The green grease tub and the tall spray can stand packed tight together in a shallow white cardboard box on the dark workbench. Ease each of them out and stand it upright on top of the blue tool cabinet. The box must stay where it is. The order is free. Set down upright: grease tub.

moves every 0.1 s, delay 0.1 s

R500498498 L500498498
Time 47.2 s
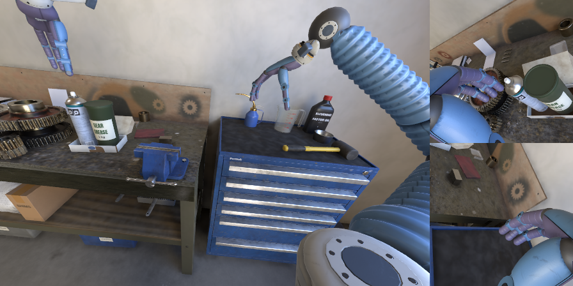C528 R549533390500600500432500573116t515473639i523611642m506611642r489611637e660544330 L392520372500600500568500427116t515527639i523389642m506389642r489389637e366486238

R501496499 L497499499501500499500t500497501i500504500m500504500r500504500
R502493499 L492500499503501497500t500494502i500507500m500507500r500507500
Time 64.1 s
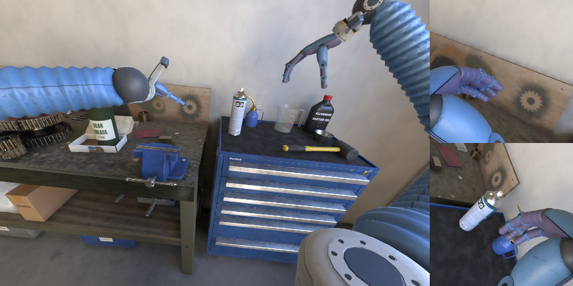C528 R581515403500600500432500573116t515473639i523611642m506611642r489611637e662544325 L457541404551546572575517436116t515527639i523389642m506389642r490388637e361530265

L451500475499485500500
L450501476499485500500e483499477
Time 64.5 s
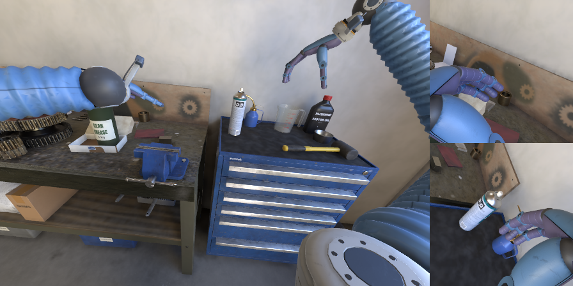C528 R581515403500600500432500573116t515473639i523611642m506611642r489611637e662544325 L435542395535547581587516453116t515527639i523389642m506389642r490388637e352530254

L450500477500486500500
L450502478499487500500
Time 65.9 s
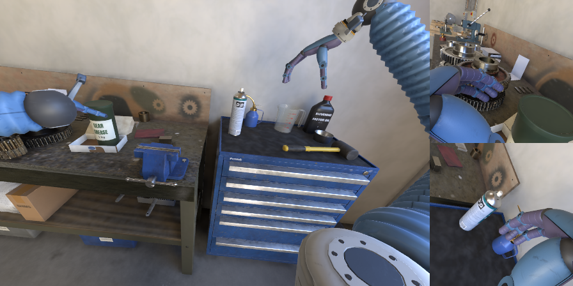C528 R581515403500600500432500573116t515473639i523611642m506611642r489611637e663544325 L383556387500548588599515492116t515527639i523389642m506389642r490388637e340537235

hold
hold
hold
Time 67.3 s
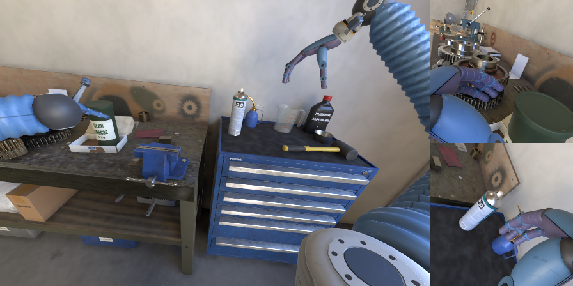C528 R581515403500600500432500573116t515473639i523611642m506611642r489611637e663544325 L383560391499548588599515492116t515527639i523389642m506389642r490388637e341539239

L503528532
L502522528
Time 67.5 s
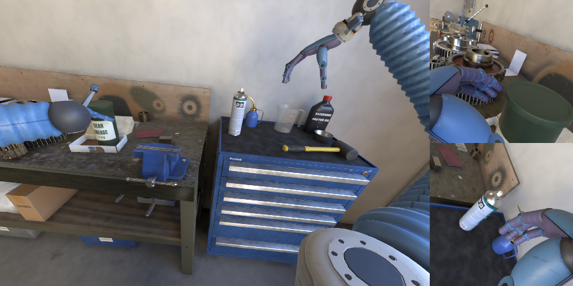C528 R581515403500600500432500573116t515473639i523611642m506611642r489611637e663544325 L384565397500548588599515492116t515527639i523389642m506389642r490388637e343542244

L502514521
L501507514
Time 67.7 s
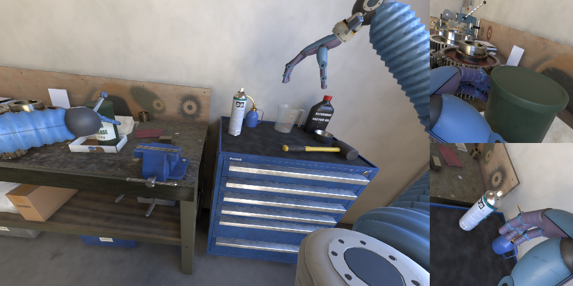C528 R581515403500600500432500573116t515473639i523611642m506611642r489611637e663544325 L384571403500548588599515492116t515527639i523389642m506389642r490388637e345546249

L500505509
L499502504
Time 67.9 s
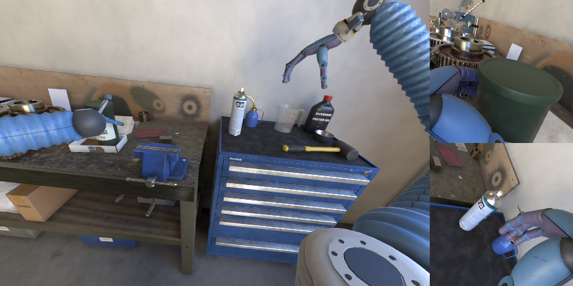C528 R581515403500600500432500573116t515473639i523611642m506611642r489611637e663544325 L384573407500548588599515492116t515527639i523389642m506389642r490388637e347547252

hold
hold
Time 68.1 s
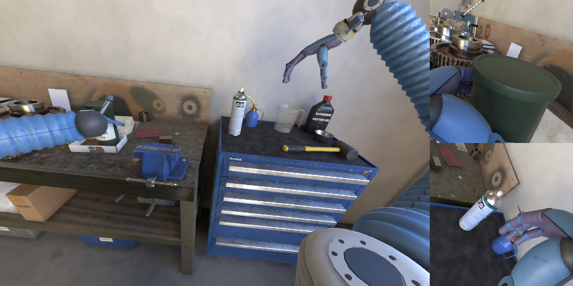C528 R581515403500600500432500573116t515473639i523611642m506611642r489611637e663544325 L384574408499548588599515492116t515527639i523389642m506389642r490388637e347548253

Lt500498501i500502500m500502500r500502500
Lt500495502i500506500m500505500r500505500
Lr500505500
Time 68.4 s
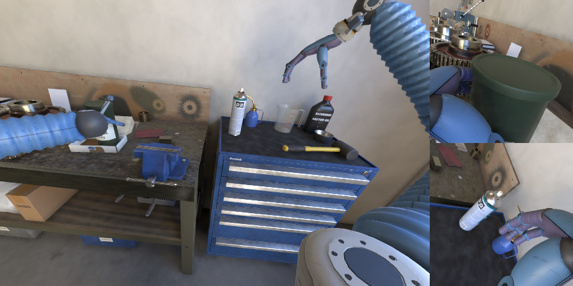C528 R581515403500600500432500573116t515473639i523611642m506611642r489611637e663544325 L384574408499548588599515492116t515527639i523390642m506390642r490389637e348548253

Lt500496501i500505500m500505499r500505500
Lt500496501i500506500m500505500r500505500
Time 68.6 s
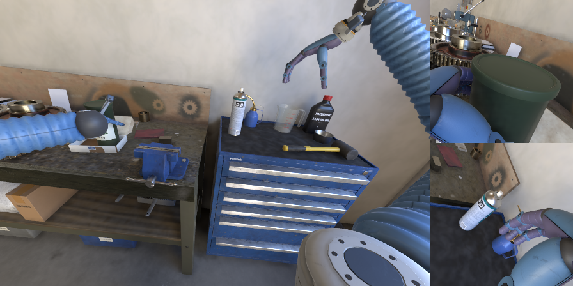C528 R581515403500600500432500573116t515473639i523611642m506611642r489611637e663544325 L384574408499548588599515492114t515523640i523394642m506394642r490393637e348548253

Lt500494500i500506500m500505500r500505500
Lt500494500i500506500m500505500r499505500
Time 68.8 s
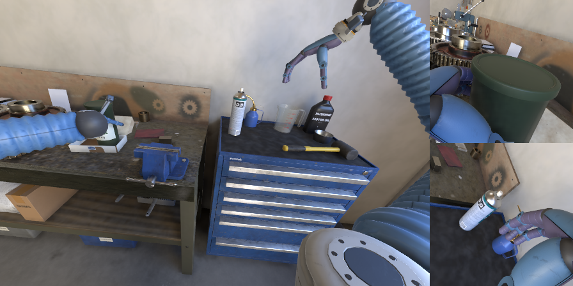C528 R581515403500600500432500573116t515473639i523611642m506611642r489611637e663544325 L384574408499548588599515492108t515520641i523398642m506397642r490396637e348548253

Lt500495500i500506500m500505500r499505500
Lt500496503i500506500m500505500r500505500
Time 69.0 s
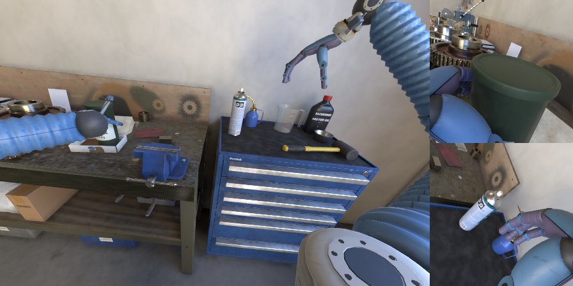C528 R581515403500600500432500573116t515473639i523611642m506611642r489611637e663544325 L384574408499548588599515492100t515516641i523402642m506400642r490399637e348548253

Lt500494500i500506500m500505500r500505500
Lt500497500i500506500m500505500r500505500
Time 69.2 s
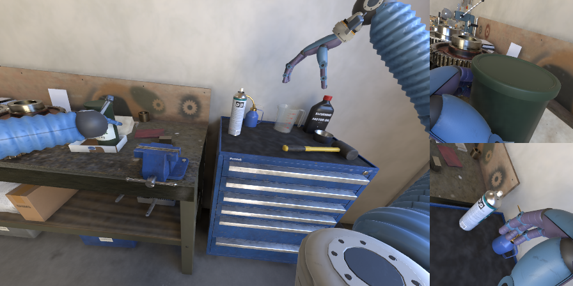C528 R581515403500600500432500573116t515473639i523611642m506611642r489611637e663544325 L384574408499548588599515492094t515514642i523406642m506403642r489403637e348548253

Lt500495498i501500500m500505500r500505500
Lt500498499i500499500m500505500r500505500
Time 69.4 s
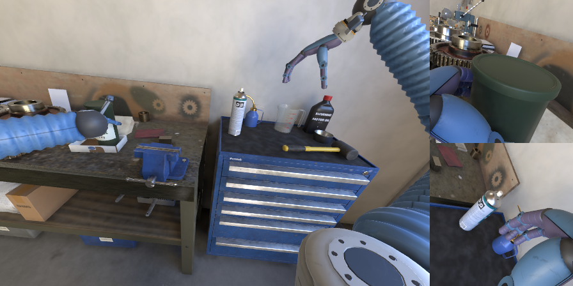C528 R581515403500600500432500573116t515473639i523611642m506611642r489611637e663544325 L384574408499548588599515492087t515509642i523408642m506406642r489406637e348548253

Lm500499500r500501500
Lt500498499i500501500m500501500
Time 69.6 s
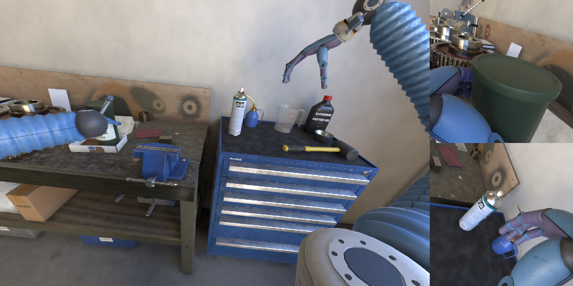C528 R581515403500600500432500573116t515473639i523611642m506611642r489611637e663544325 L384574408499548588599515492087t515510644i523408642m506408642r489408637e348548253

Lt501470507i500514500m500508499r500501500
L499497499t502448506i499528498m500516498r501504500
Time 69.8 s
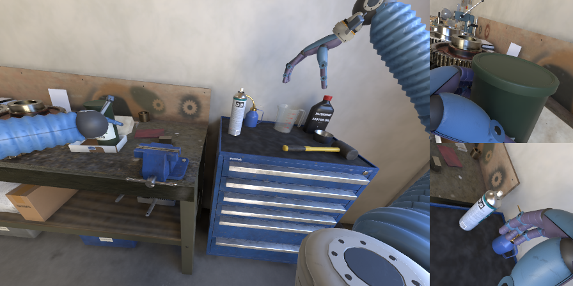C528 R581515403500600500432500573116t515473639i523611642m506611642r489611637e663544325 L384574408500548588599515492101t515520638i523403642m506403642r489404637e348548253

Lt503435497i498537495m500522497r501508500
Lt502448494i498537494m500523496r501511500
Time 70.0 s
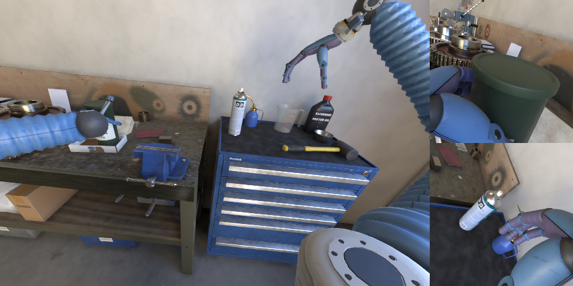C528 R581515403500600500432500573116t515473639i523611642m506611642r489611637e662544325 L384574408499548588599515493081t515502646i523407642m506406642r489405637e348548253

Lr500511500
Lr500511499
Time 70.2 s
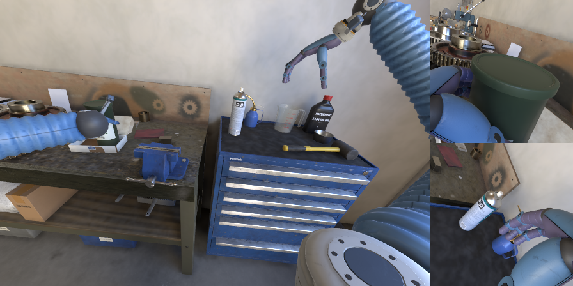C528 R581515403500600500432500573116t515473639i523611642m506611642r489611637e663544325 L384574408499548588599515493076t515498645i523408642m506407642r490406637e348548253

Lr500511499
hold
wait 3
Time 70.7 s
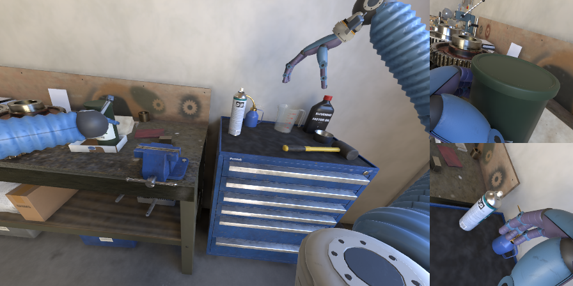C528 R581515403500600500432500573116t515473639i523611642m506611642r489611637e663544325 L384574409499548588599515493076t515499645i523409642m506407642r489407637e348548253

L500497497
hold
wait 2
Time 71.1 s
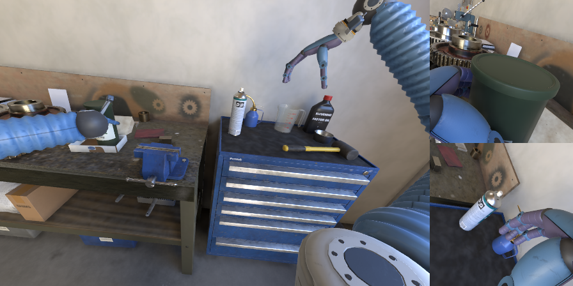C528 R581515403500600500432500573116t515473639i523611642m506611642r489611637e663544324 L384574408499548588599515493077t514500645i523409642m506407642r489407637e348548253

L500493498
L500487498
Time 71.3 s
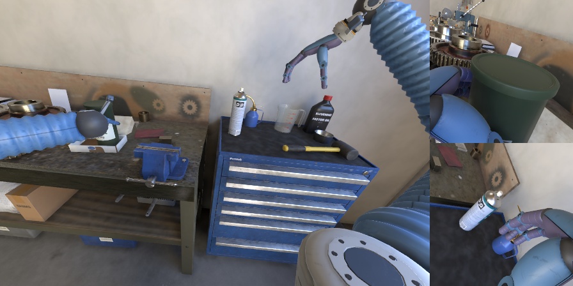C528 R581515403500600500432500573116t515473639i523611642m506611642r489611637e663544324 L384574408499548588599515493079t514501645i523409642m506407642r489407637e348548253

L500479497t506448495
L500470497
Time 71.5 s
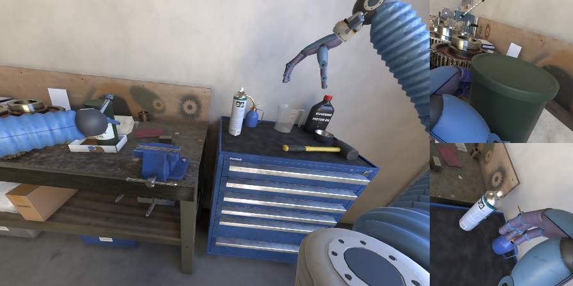C528 R581515403500600500432500573116t515473639i523611642m506611642r489611637e663544324 L384572408500548588599515493082t511505644i523408642m506407642r489406637e348547253

L501458496t509443496i498534495m500520496r501510500
L501451497e506475502
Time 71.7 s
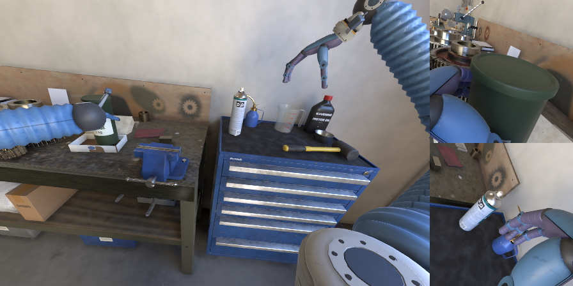C528 R582515403500600500432500573116t515473639i523611642m506611642r489611637e663544324 L384567408500548588599515492086t512508643i523408642m506407642r489406637e348545252

L500452497e506474501
L500457498e507478502
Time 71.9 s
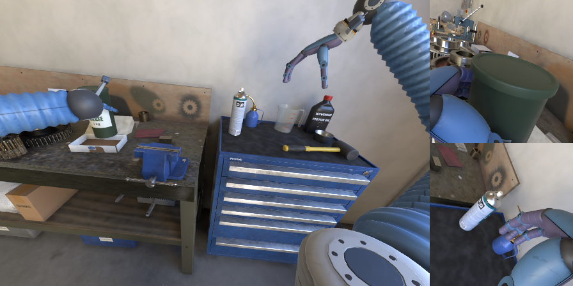C528 R582515403500600500432500573116t515473639i523611642m506611642r489611637e663544324 L385557408500548588599515492083t514505644i523408642m506407642r489406637e348540252

L499468498e505486502
L500479498e505491504
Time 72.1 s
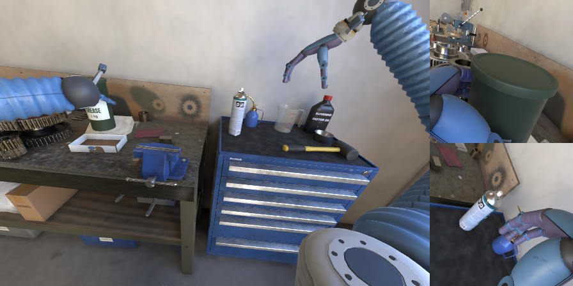C528 R581515403500600500432500573116t515473639i523611642m506611642r489611637e663544324 L385549408500548588599515492083t514506644i523408642m506407642r489406637e349535251

L500489497
hold
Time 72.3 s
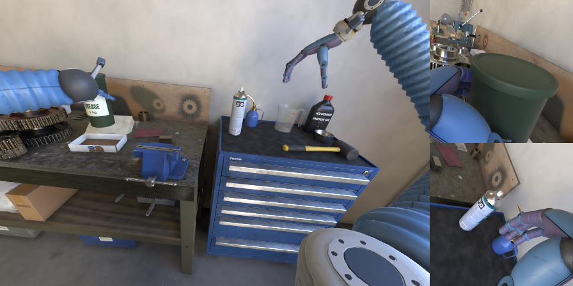C528 R581515403500600500432500573116t515473639i523611642m506611642r489611637e663544324 L384547408500548588599515492085t514507643i523408642m506407642r489406637e350533251

hold
hold
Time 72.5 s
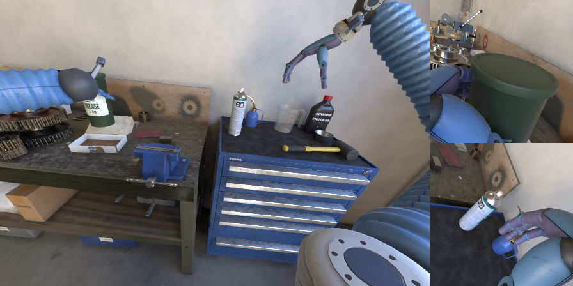C528 R581515403500600500432500573116t515473639i523611642m506611642r489611637e663544324 L384547408500548588599515492083t514506644i523408642m506407642r489406637e350533251

hold
L505494498
L511492497499501501500t508444496
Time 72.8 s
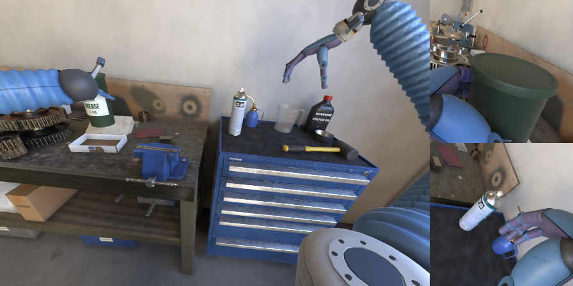C528 R581515403500600500432500573116t515473639i523611642m506611642r489611637e663544324 L384547408500548588599515492084t514506644i523408642m506407642r489406637e350533251

L521488497499503501500
L530485496500504500500
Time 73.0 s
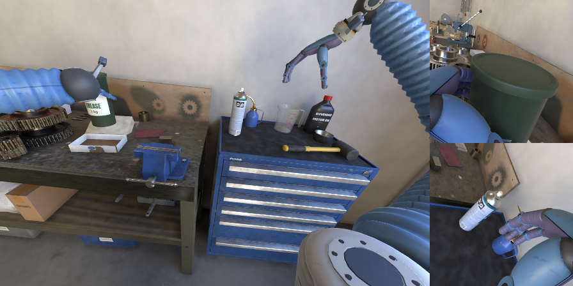C528 R581515403500600500432500573116t515473639i523611642m506611642r489611637e663544324 L387546408500548588599515492084t514506644i523408642m506407642r489406637e350532252

L541483496500506500500
L548484496500508500500
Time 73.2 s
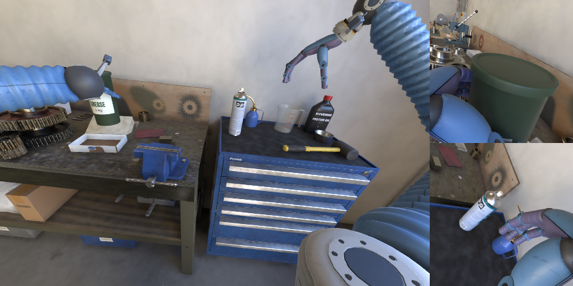C528 R581515403500600500432500573116t515473639i523611642m506611642r489611637e663544324 L393544408502548588598515489084t516506644i523408642m506407642r489407637e352531253

L553486496500510500500
L554488496500511500500
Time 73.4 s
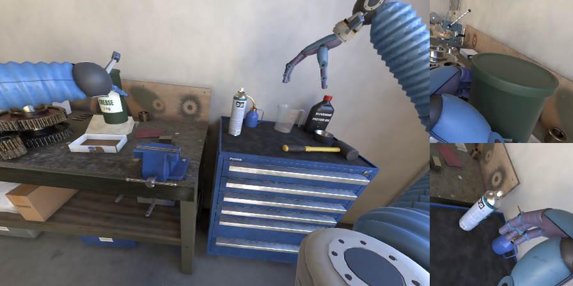C528 R581515403500600500432500573116t515473639i523611642m506611642r489611637e663544324 L403541408507548588598515484084t516506644i523408642m506407642r489407637e353530255

L554490496499512500500
L554493497499512500500
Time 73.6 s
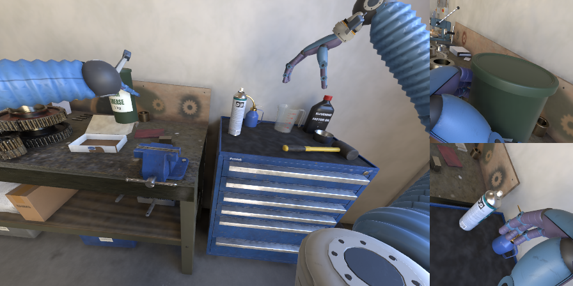C528 R581515403500600500432500573116t515473639i523611642m506611642r489611637e663544324 L414540408514547587596515476084t516507644i523408642m506407642r489407637e355529258

L553494497500513500500t505443496e514498516
L555495496500514500500e514499516
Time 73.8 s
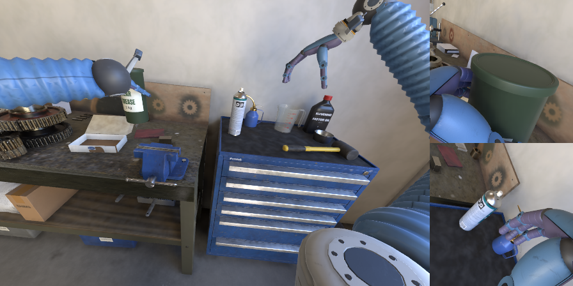C528 R581515403500600500432500573116t515473639i523611642m506611642r489611637e663544324 L426539408521548585594515468084t516506644i523408642m506407642r489407637e358528261

L553495496500514501500e515500517
L554496496500514501500e516501518
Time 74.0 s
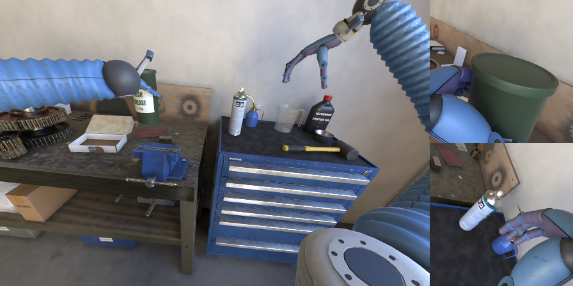C528 R581515403500600500432500573116t515473639i523611642m506611642r489611637e662544324 L438539407530548583590515459084t515506644i523408642m506407642r489406637e360528263

L553496497500514500500e517503519
L554496497500515500500e519502520
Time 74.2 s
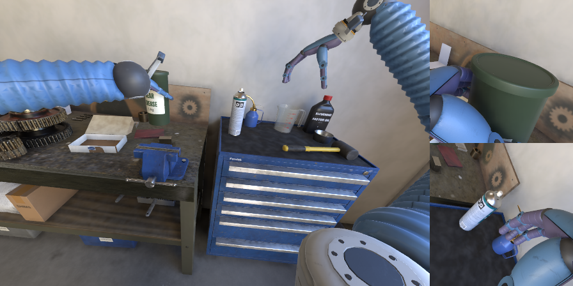C528 R581515403500600500432500573116t515473639i523611642m506611642r489611637e662544324 L449539407537548579586515450084t515506644i523408642m506407642r489406637e363528266

L553496497500515500500e520501520
L554494497500514500500e521500520
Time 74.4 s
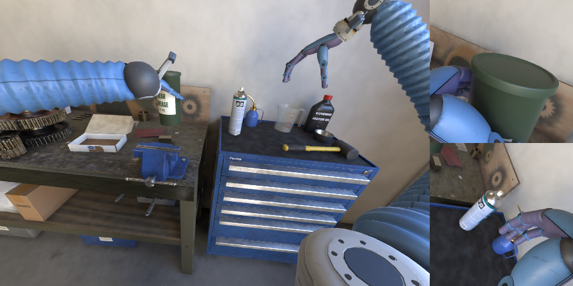C529 R581515403500600500432500573116t515473639i523611642m506611642r489611637e662544324 L461539407546548575580515442084t515506644i523408642m506407642r489406637e366528270

L553495497500514500500e522500520
L554497497500514500500e523503521
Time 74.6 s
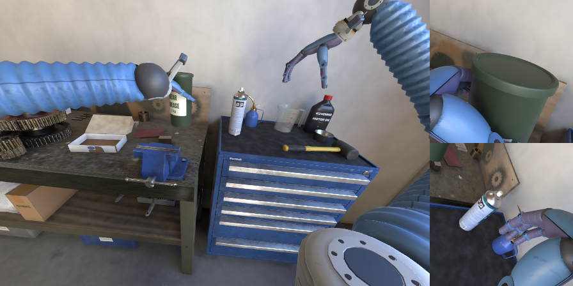C528 R581515403500600500432500573116t515473639i523611642m506611642r489611637e662544324 L473539407553548570574515434084t515506644i523408642m506407642r489406637e369528273

L553496498500513500500e525501521
L554496498501512500500e530487519
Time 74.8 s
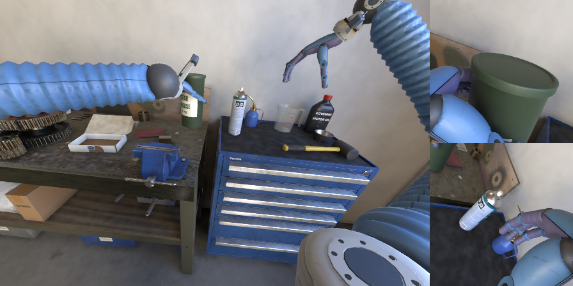C529 R581515403500600500432500573116t515473639i523611642m506611642r489611637e662544324 L485539406560548564566515427084t515506644i523408642m506407642r489406637e373528277

L554496497501511500500e534477517
L554498497500511501500e534484518
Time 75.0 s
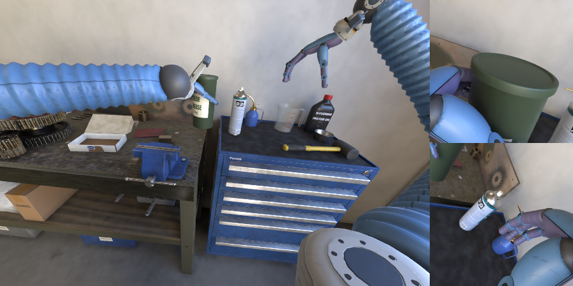C529 R581515402500600500432500573116t515473639i523611642m506611642r489611637e662544324 L497539406566547559560515421084t515506644i523408642m506407642r489406637e379527281

L554503497500510501500e536498523
L552508498500509500500e535506524
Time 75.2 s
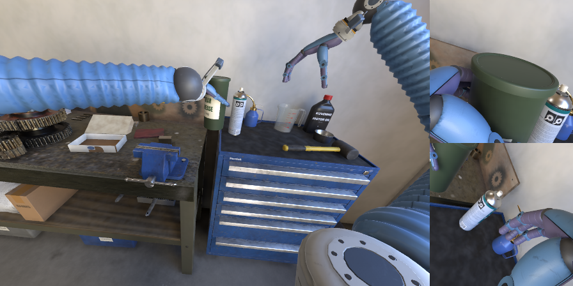C529 R581515402500600500432500573116t515473639i523611642m506611642r489611637e662544324 L509539406570547553553515417084t515506644i523408642m506407642r489406637e385523284

L549515498500507500500e535511524
L543522497500505500500e530518522
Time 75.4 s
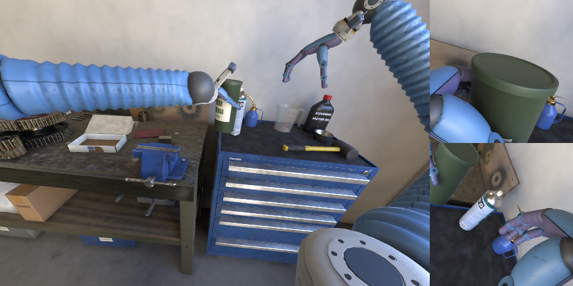C528 R581515403500600500432500573116t515473639i523611642m506611642r489611637e662544324 L520542406574547548547515413084t515506644i523408642m506407642r489406637e391524289

L531528497e523524519
L518528497e515524514
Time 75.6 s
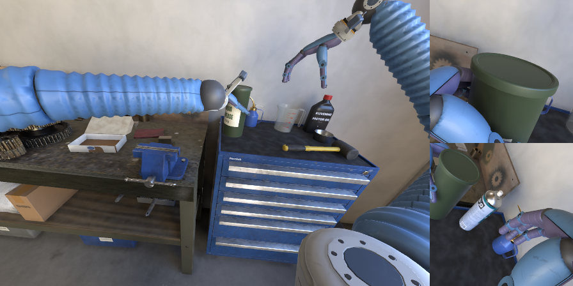C529 R581515403500600500432500573116t515473639i523611642m506611642r489611637e662544325 L530547406575548545544515411084t515506644i523408642m506407642r489406637e396527293

L507523497e510519510
L502515497e506513506
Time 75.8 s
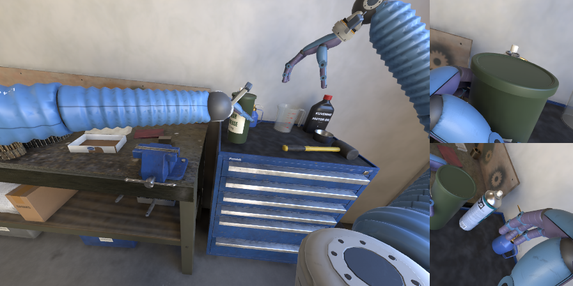C529 R581515402500600500432500573116t515473639i523611642m506611642r489611637e661544324 L534554406576547545544515411084t515506644i523408642m506407642r489406637e399533295

L500507498e505508504
L500507497e507507505
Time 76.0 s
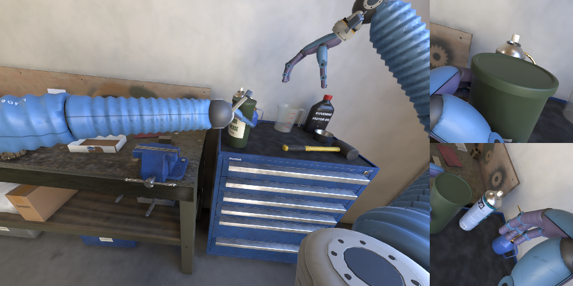C529 R581515402500600500432500573116t515473639i523611642m506611642r489611637e662544324 L535558406576547545544515411084t515506644i523408642m506407642r489406637e399536296

L500501498501500501500e507503504
Le506501503
